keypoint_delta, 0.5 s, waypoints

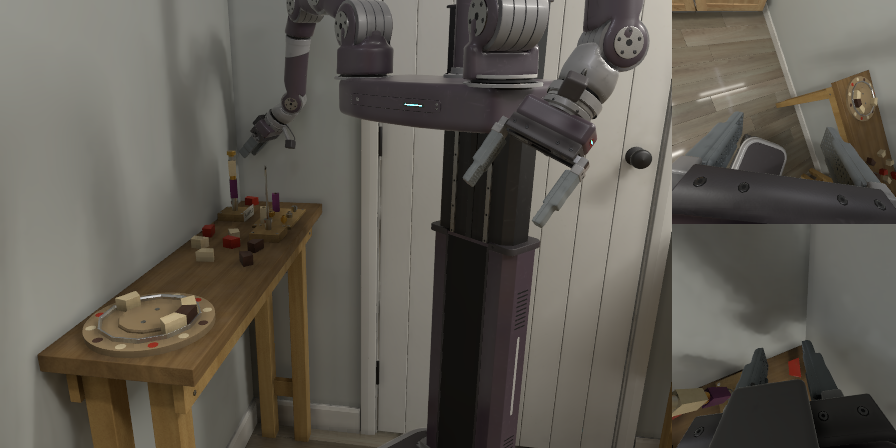R -270 291 1692, -66 70 28, 40 2 92, 44. L 216 179 688, -57 81 -15, -69 -37 62, 94. Base. Camera 463, 0 30 95, 100 1 0

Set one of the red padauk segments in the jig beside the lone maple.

R495614498502500512509500509 L500500500 B500500500
